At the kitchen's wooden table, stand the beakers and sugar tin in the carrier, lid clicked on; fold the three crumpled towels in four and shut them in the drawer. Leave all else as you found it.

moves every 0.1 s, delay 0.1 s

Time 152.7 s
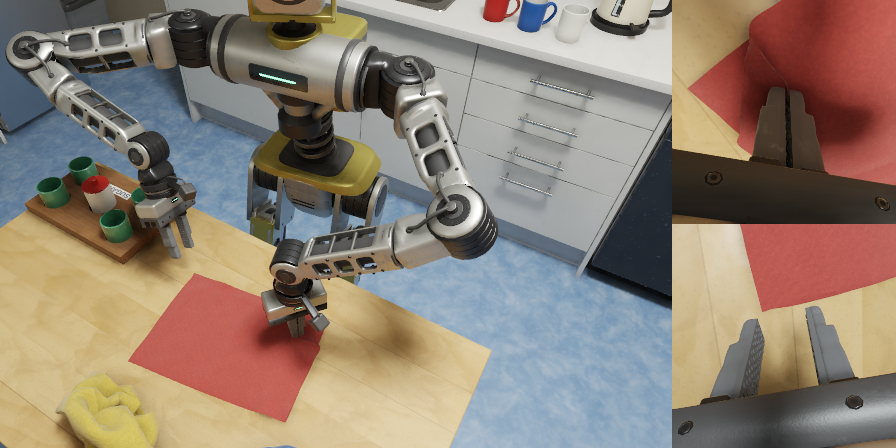C547 R424704421518592465462474411033e357628478 L483722385500600500407500463001e546633375

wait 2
L502497501
L503495501
L504494502
L505493502
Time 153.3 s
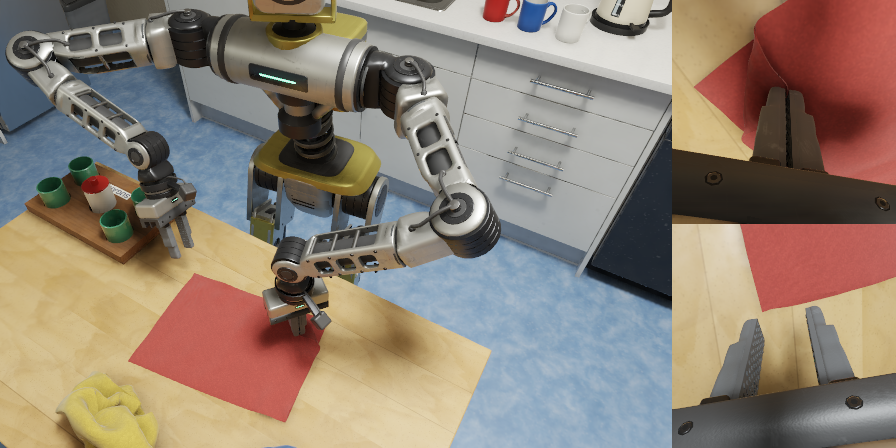C547 R424704421518592465462474411033e357628478 L484720386500600500407500463001e548632375

L507492502
L509493504
L510496505
L511498505
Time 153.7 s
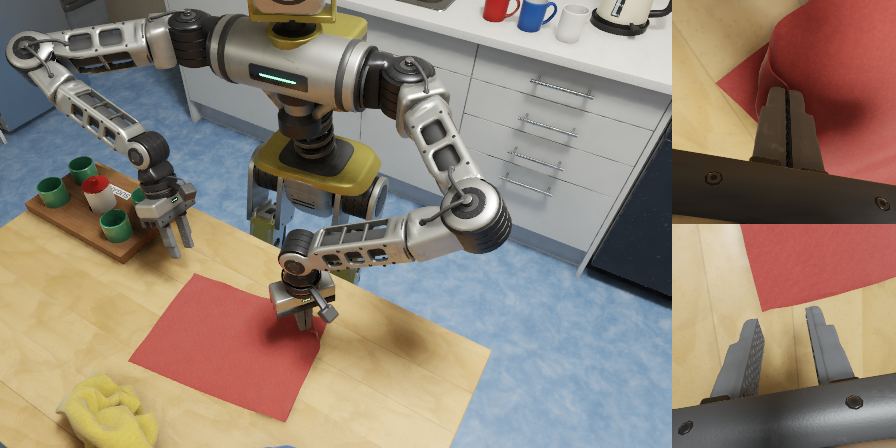C547 R424704421518592465462474411033e357628478 L487717387499600500407500463001e551631376

L511500505499500499500
L512501504e508496502
L512503505500500500500
L511505504
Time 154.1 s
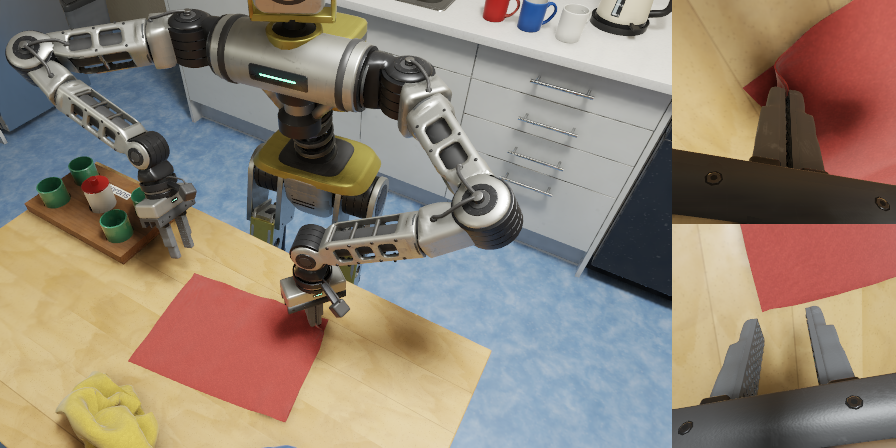C547 R424704421518592465462474411033e357628478 L493718389500600499407500463001e556629377

L510506505
L508506504
L506505503
L505504502
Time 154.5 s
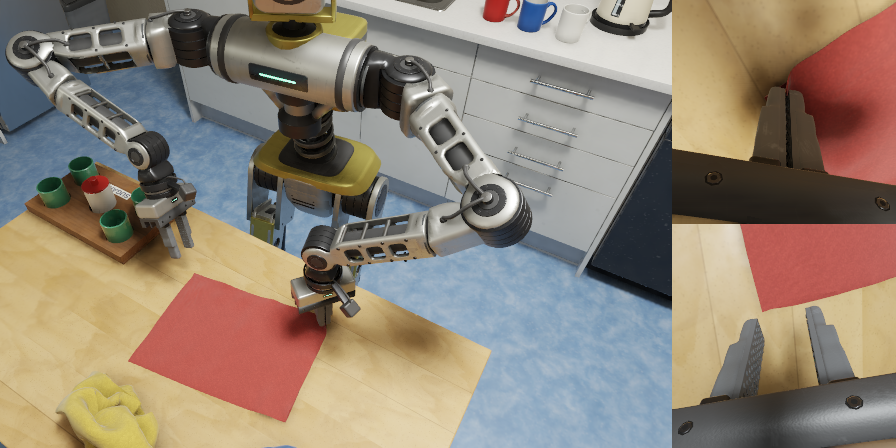C547 R424704421518592465462474411033e357628478 L496720391500600500407500463001e558630378

hold
hold
hold
L500500500500500500521
hold
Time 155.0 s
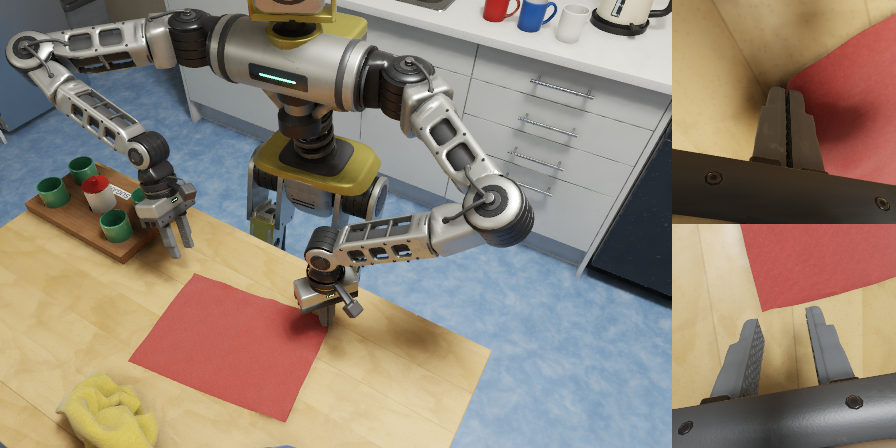C547 R424704421518592465462474411033e357628478 L497721391500600500407500463007e559631379

hold
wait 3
L504499501
L507498503
L507496503
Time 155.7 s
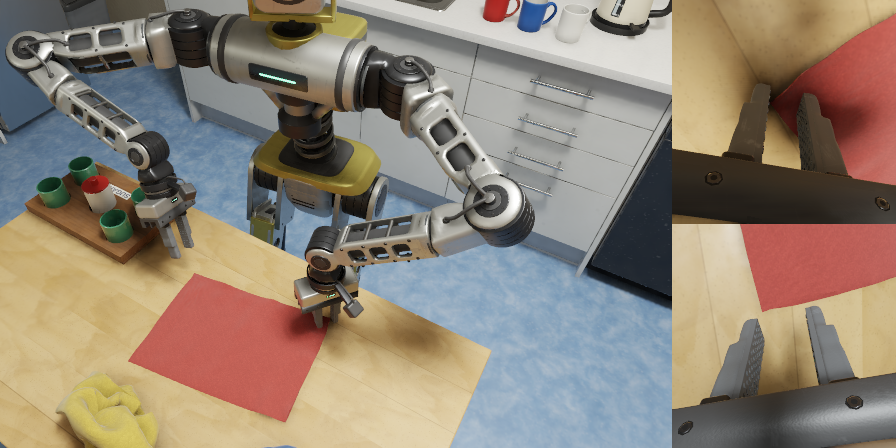C547 R424704421518592465462474411033e357628478 L498721391500600500407500463022e560631379

L507493503501502499500
L506489502501504499500
L504486501500505500500
L502484501500506500500
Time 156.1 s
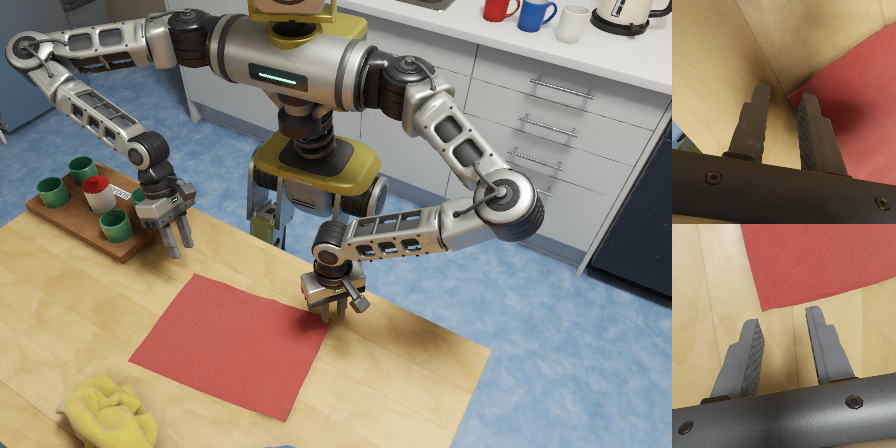C547 R424704421518592465462474411033e357628478 L501717392501600500406501466022e564629380

L501484500500506500500
L500484500500506500500
L500485500500506500500
L500488500500505500500
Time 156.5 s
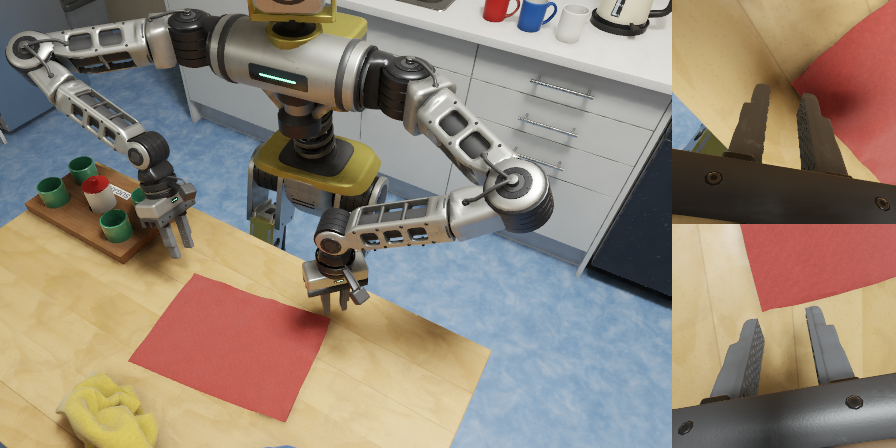C547 R424704421518592465462474411033e357628478 L502710393500600500403500476022e567624382

L500491501500503500500
L500495500
L500498500
hold
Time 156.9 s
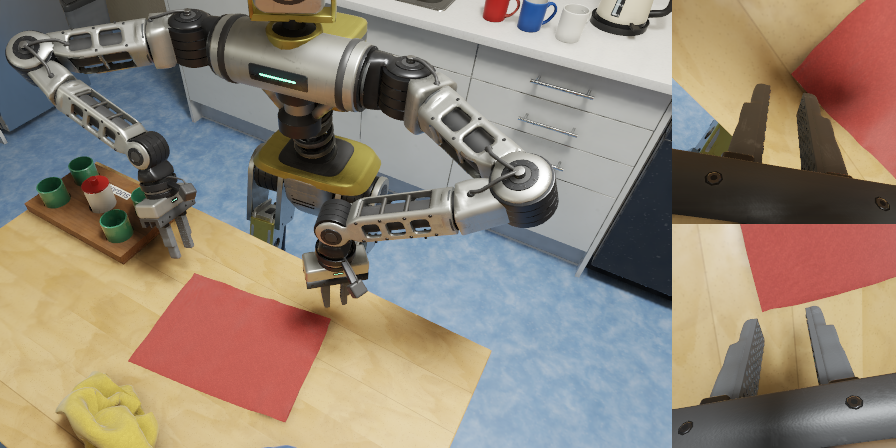C547 R424704421518592465462474411033e357628478 L502706393500600500402500480022e567623382

hold
R500499500501499500489 L497498498500501500500
R500498500501498501500 L493497495500502500500
R500497499502495501500e502492493 L489495492499503500500
R501496499503492501500 L485493489499505500500e484493493
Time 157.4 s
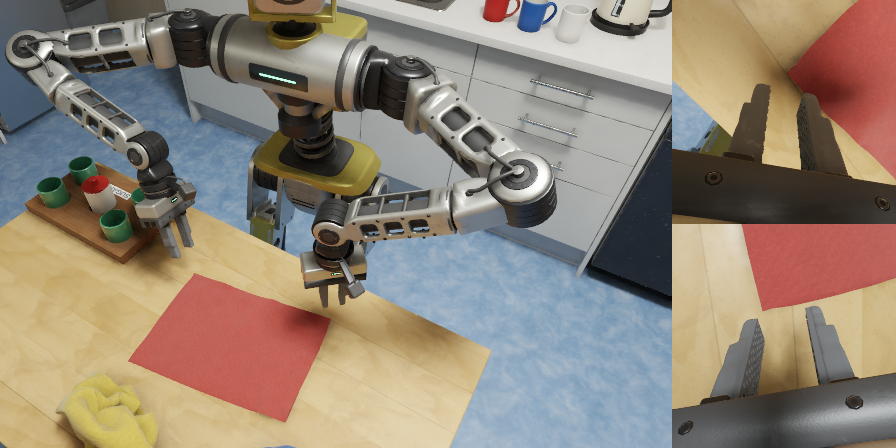C547 R424703421518592466463475411033e358627478 L500705392500600500402500481022e566623381

R500494499503490502500 L481491486499507500500e481491492
R501493499504487503500 L477489484498508500500e478490491
R501492499506485504500 L474487482497509500500e477492492
R500491498506484504500 L471487480497510500500e474492492
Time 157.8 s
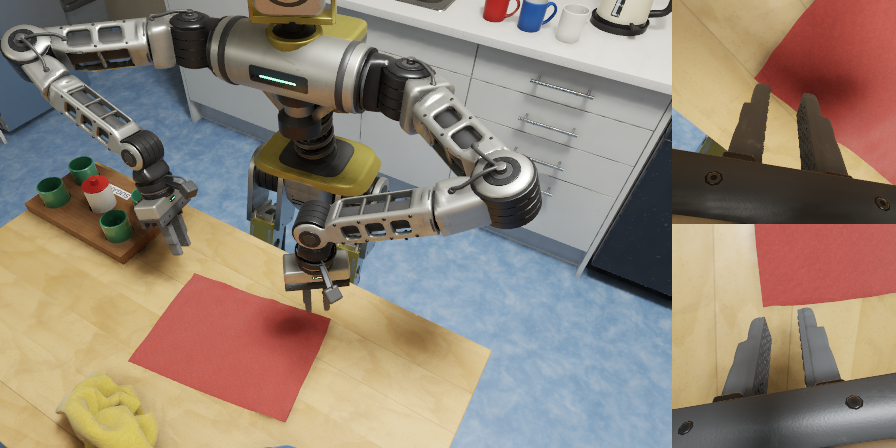C547 R424700421520595476481479404022e359621472 L491701385500600497400500492022e555618377

R500492499506484504500 L470486479498511500500
R500490498505484504500 L469484478498511501500
R501491498506484503500 L470486478497510500500
R500490498506484503500 L469486479497510500500
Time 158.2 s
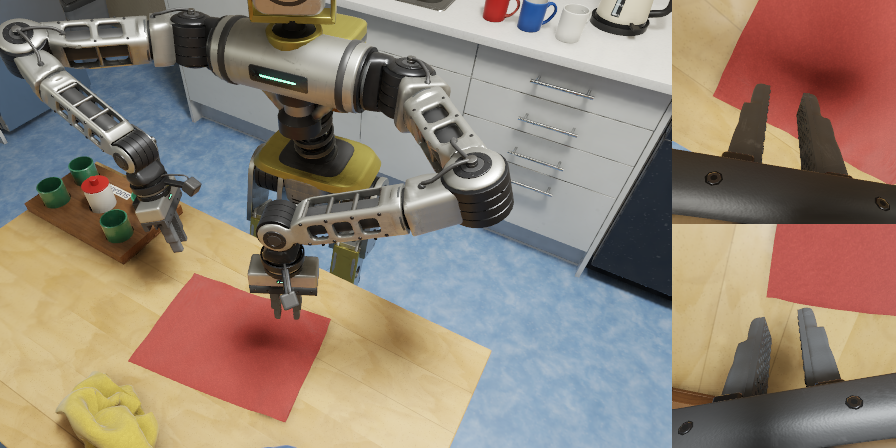C547 R424696420519598489506488401022e361616467 L477695376499600494400500509022e544616375

R500491499506484504500 L468487482498510500500
R500491499505484504500 L467489485497510501500
R500492498504483504500e508491486 L465492490497509501500
R500494498503483503500e508491487 L463494494498507501500
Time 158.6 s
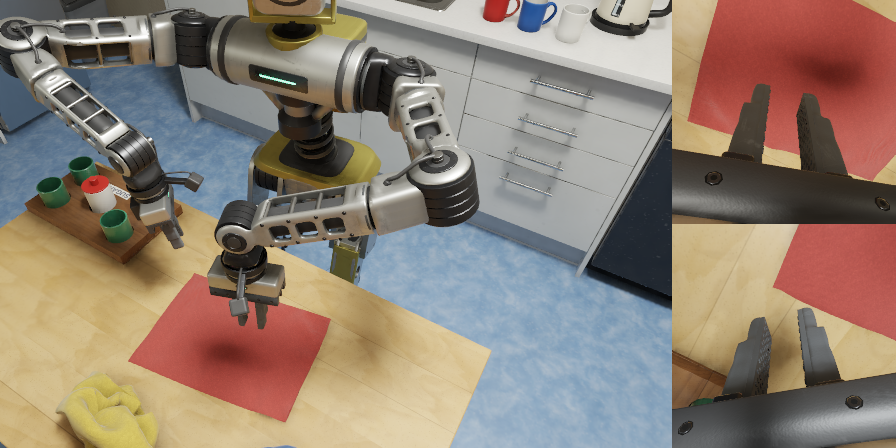C547 R424693419515599500527496404022e363614462 L465690370498600491402500522022e535615374

R500495497501483503500 L461496498499506501500
R501495497499483503500 L460498501499506501500
R502495497497483502500 L460499502498506500500
R502496497497483502500 L461498503498507501500
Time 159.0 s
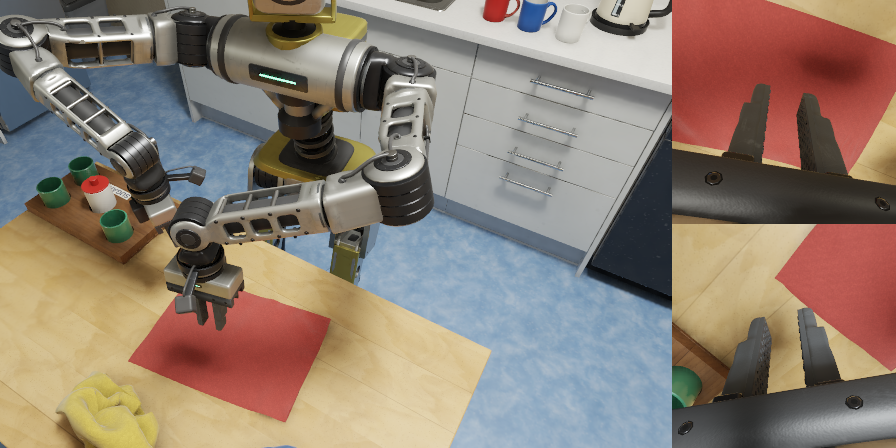C547 R424690418509599505554500416022e366610457 L445688369496599489406500533022e515616376

R501497497498483502500 L460498503498507501500
R502496497498483502500 L460498502498506501500
R502496497498483502500 L461498502499506501500
R502496497498483502500 L462498502499506501500
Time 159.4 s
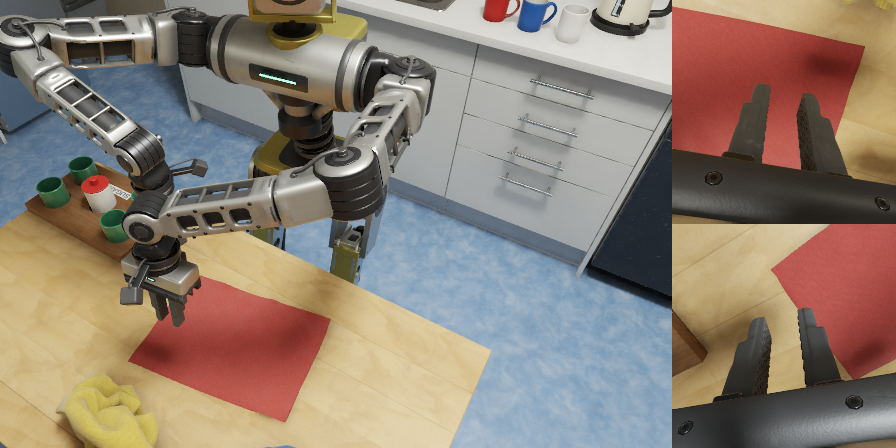C547 R425688417505600504572499431022e367610455 L430687370495599487409500541022e504618379

R502497497498484502500 L465499501498506501500
R501497497498486502500 L468499501498505501500
R501497497498488502500 L473499501499504501500
R501498498498491501500e504495497 L478499502499504501500
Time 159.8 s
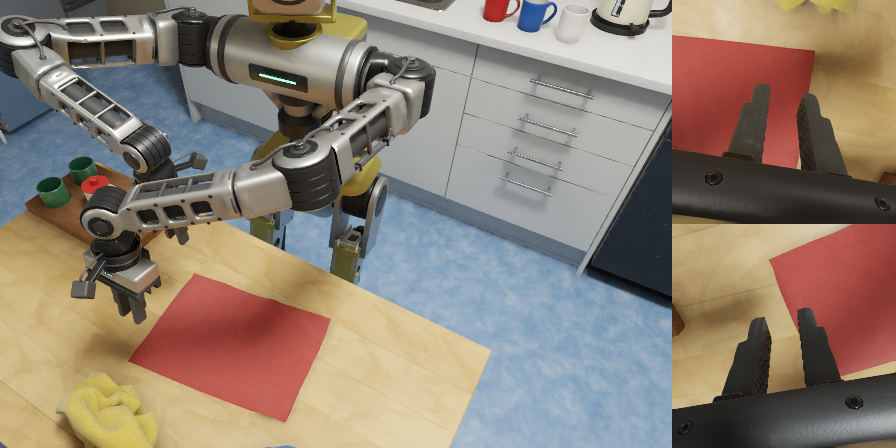C547 R426687416501600501588500452022e369609453 L413686371492599486413500549022e487621389

R501499499499494501500 L484499501
R501499500500496501500 L489499500499501500500
R501499500500498500500 L495500500
hold
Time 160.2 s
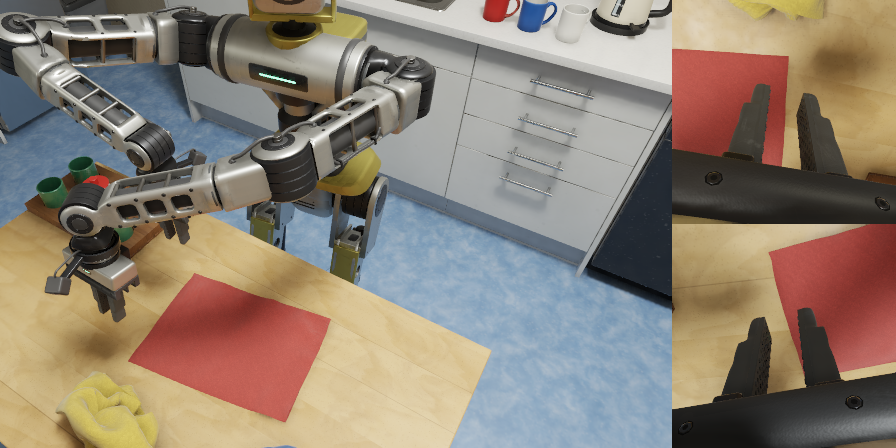C547 R426686415499600500592501460022e370607452 L407686372492599486415500552022e482622393

R500500500
hold
R500501500
R500505500e500505500 L500504500e500502500
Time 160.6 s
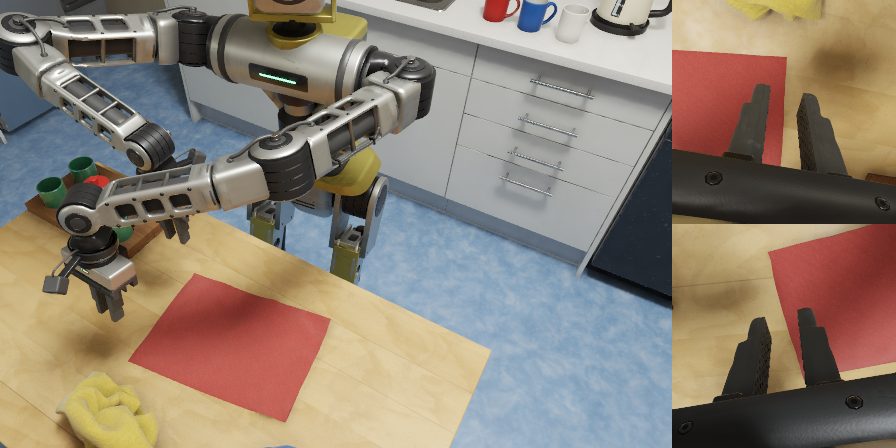C547 R426686415500600500592500460022e369607453 L407686372492599485415500552022e482622393

R500511500e500512500 L500511500e500510500
R500519500e500518500 L499519500e500518500
R500524500e500522499 L500525500e500523500
R500524500e500522499 L500524500e500522500
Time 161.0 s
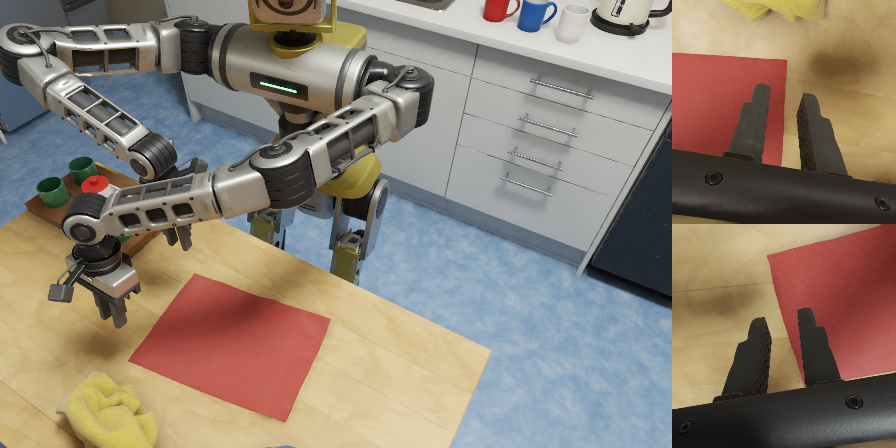C547 R426693415500600500592500460022e369612453 L407692372491599485415500552022e482627393

R500522500e500521499 L500522500e500521500
R500519500e500519500 L500518500e500518500
R500518500e500519500 L500518500e501518499
R500517500e500518500 L500517500e501518499
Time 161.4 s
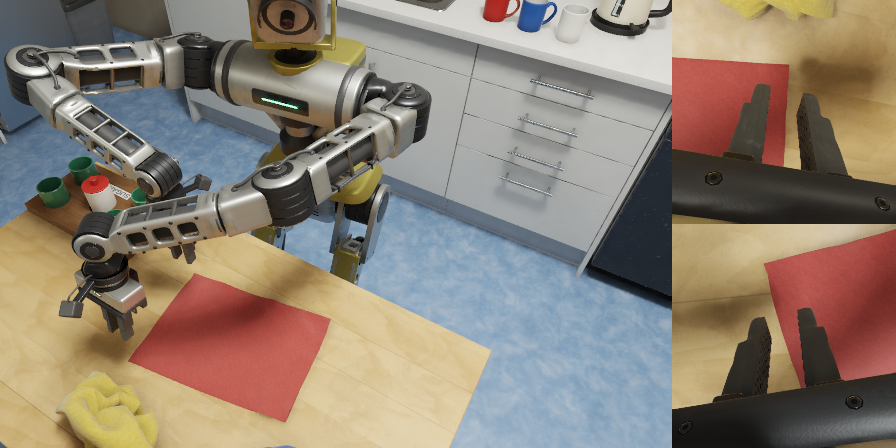C547 R426702415500600500592500460022e370621452 L407702372492599485415500552022e482636393

R499517500e500517500 L500518500e500517500
R499516500e500515501 L500516500e501516499
R500515500e500516501 L500514500e501516500
R501510500e500514502 L500510500e501513499
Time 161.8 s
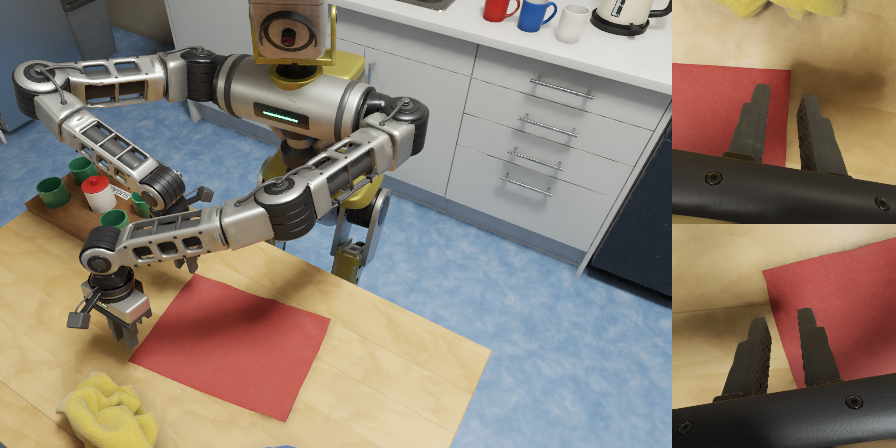C547 R426710415500600500592500460022e369631452 L407710372491599485415500552022e482645393

hold
R500500500
hold
hold
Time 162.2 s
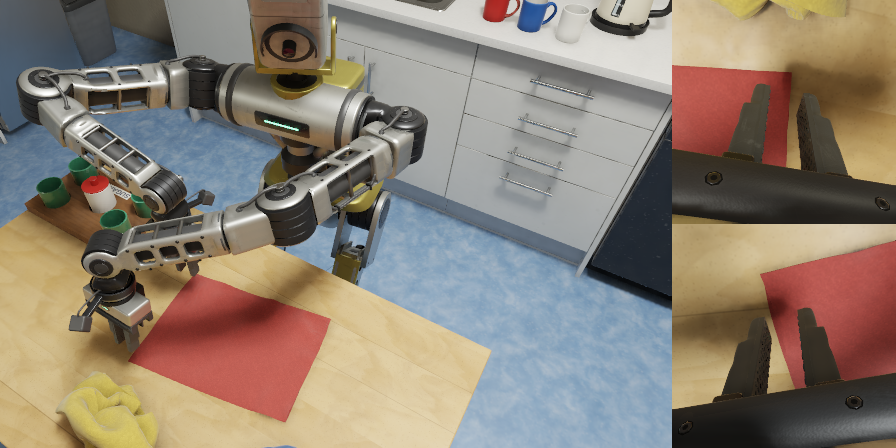C547 R426711415500600500592500460022e369632453 L407711372491599485415500552022e482647393

hold
R500506500 L500506500
R500512501 L501512500
R500517501 L501516501500501501500
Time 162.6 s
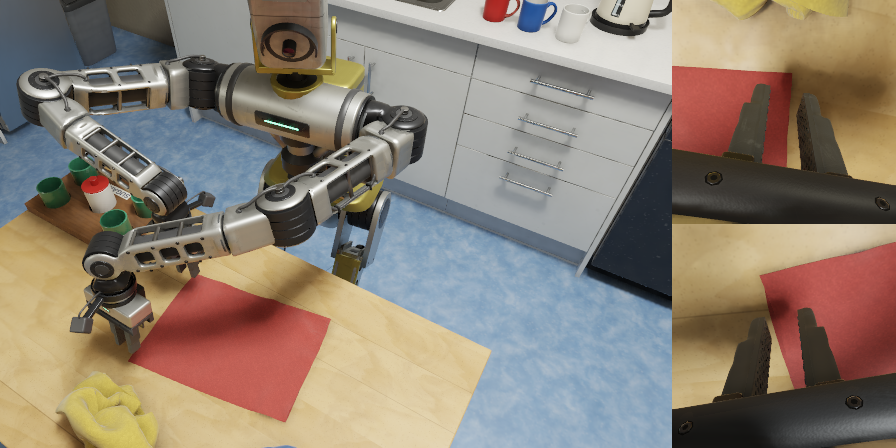C547 R426713415500600500592500460022e369633453 L407713372492599485415500552022e482647393

R501519501 L502517501
R501517500 L502516500
R500513501 L501513500
R500508501 L500507501
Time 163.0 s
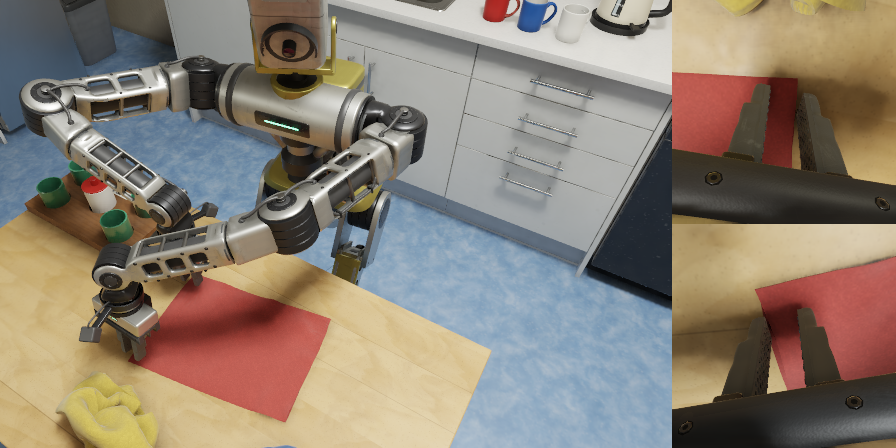C547 R426720415500600500592500460022e370637451 L408720372490598485415500553022e483651392

hold
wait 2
R500500500 L500501500
R500501500
R500503500 L500501499
